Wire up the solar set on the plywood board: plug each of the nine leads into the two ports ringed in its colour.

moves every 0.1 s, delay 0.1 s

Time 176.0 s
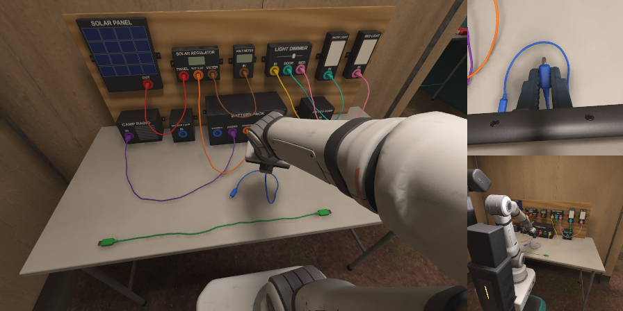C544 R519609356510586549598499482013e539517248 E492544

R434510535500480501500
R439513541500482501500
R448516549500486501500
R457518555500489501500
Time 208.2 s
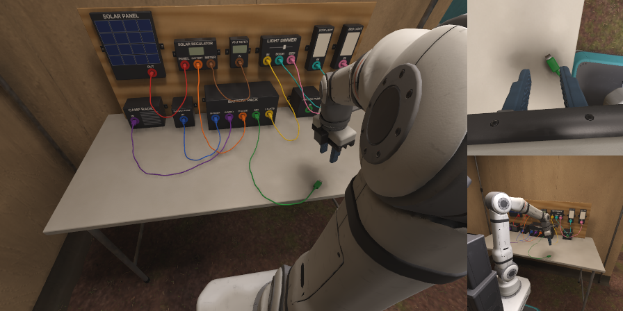C544 R572605360524597508533500406035e533515272 E492544

R499499506 B493500501
R499500505 B495500501
hold
R500500501
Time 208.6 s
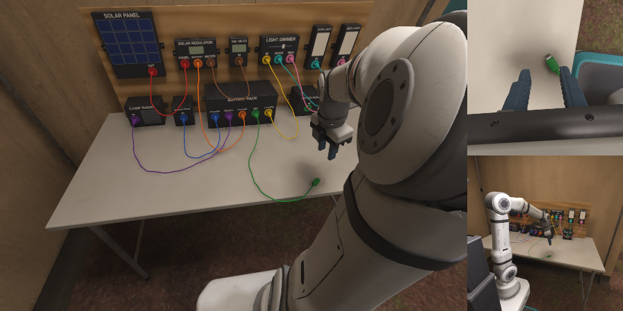C544 R572604362524597508533500406035e533515274 E492544

hold
hold
hold
R498508495502492496500 B500500500
R495517490504484492500
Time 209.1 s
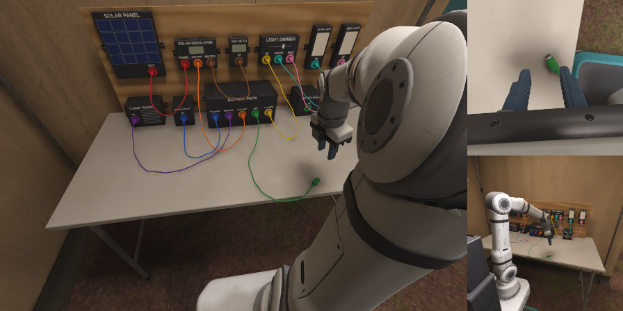C544 R572604362525597509533500406035e533515273 E492544

R492523485506477489500
R492525485507475488500
R492524486508476489500
R493520488508480492500
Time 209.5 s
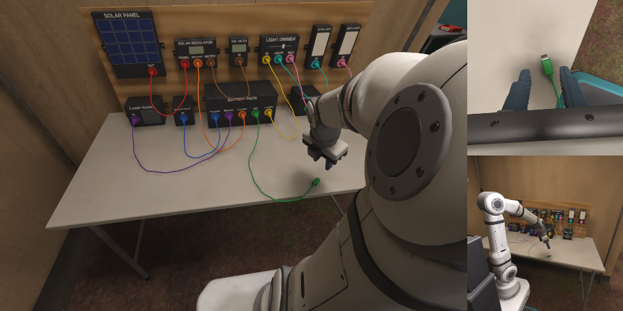C544 R569614357534590526561500421035e530515262 E492544

R495512493505487495500
R498505497
hold
hold
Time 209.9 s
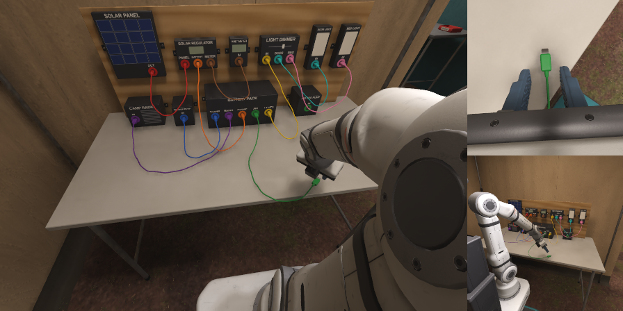C544 R567618355535586537573500431035e529515258 E492544

hold
R504511504
R508522509
R510529510
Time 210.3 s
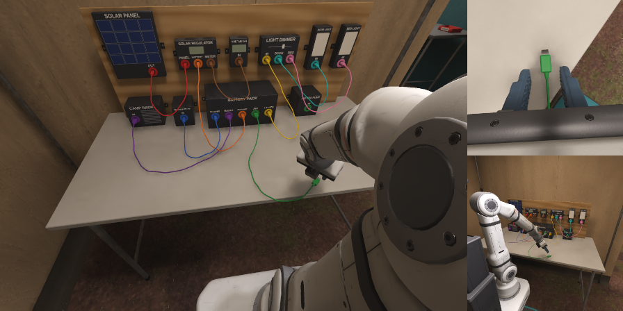C544 R569622356535586536572500431035e531515264 E492544

R508525508500501501500
R506520505
R504516504
R502514502
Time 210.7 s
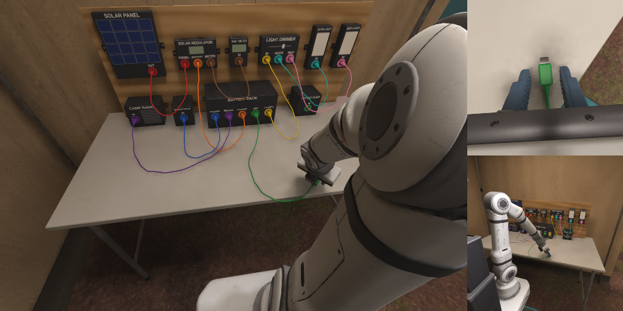C544 R572632359534587536572500430035e533515274 E492544

R501512502
R501508501
hold
hold
